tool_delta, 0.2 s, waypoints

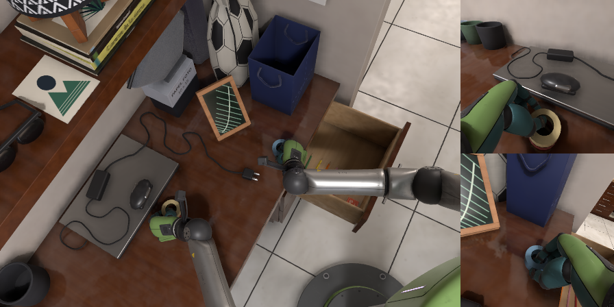R 38 1201 500, -34 91 24, 39 -9 91, 0, tips 16 39 124, 15 60 126, 7 45 63, -10 43 56, -22 41 51. L -320 1185 318, -15 81 57, 97 0 25, 1, tips 17 -36 124, 16 -59 125, 6 -44 68, -10 -42 60, -22 -40 54. Camera 1447, -9 92 39, 100 10 0

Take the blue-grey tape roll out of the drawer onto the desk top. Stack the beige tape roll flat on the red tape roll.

R500500500500500500500t500498500i500502500m500500500r500500500l501499502 L501500498500498500502t500502500i500499500m500500500r500500500l500500500
